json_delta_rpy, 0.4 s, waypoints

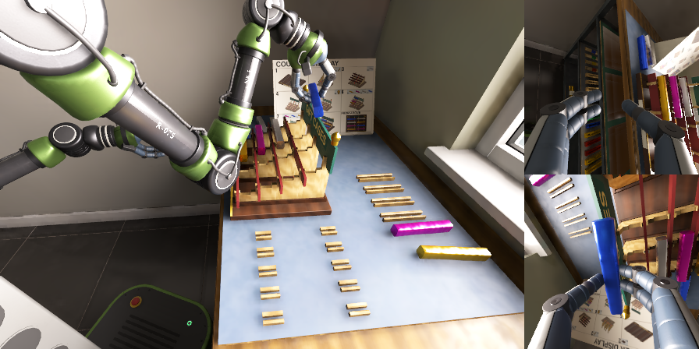R 527 -468 286, 27 -25 -93, -21 93 -31, 18, tips 0 -18 145, 12 18 147, -12 18 146. L 416 -23 95, 68 -39 -62, 17 -74 65, 28, tips 0 23 146, 12 -22 147, -12 -22 146. Base. Camera -108 -528 523, 73 24 -64, 31 -95 1

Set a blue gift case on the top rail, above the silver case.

{"right": {"position": {"x": 48.6, "y": 62.4, "z": -62.6}, "rotation": {"roll": -4.4, "pitch": 0.8, "yaw": 8.5}, "grip": 0.03, "thumb": {"thumb_x": 0.0, "thumb_y": 9.2, "thumb_z": -3.0}, "index": {"index_x": 0.0, "index_y": -10.8, "index_z": -3.8}, "middle": {"middle_x": 0.0, "middle_y": -7.4, "middle_z": -2.2}}, "left": {"position": {"x": -0.1, "y": 0.3, "z": 0.1}, "thumb": {"thumb_x": 0.0, "thumb_y": 0.1, "thumb_z": 0.0}, "index": {"index_x": 0.0, "index_y": 0.1, "index_z": -0.1}, "middle": {"middle_x": 0.0, "middle_y": 0.1, "middle_z": 0.0}}, "base": {"forward": 0.1, "left": 0.0, "turn_left": 0.0}}
